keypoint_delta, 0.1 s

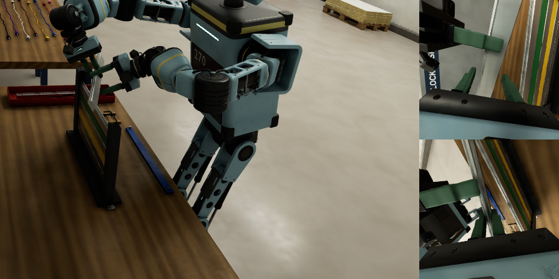R -269 590 1346, 51 86 7, -85 51 -13, 13. L -248 589 1285, -86 50 -13, 49 87 7, 58. Base. Camera 946, 10 49 87, 98 -20 0

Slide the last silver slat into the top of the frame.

R500499500489508498512494502 L519483501501502502501502498 B500500500
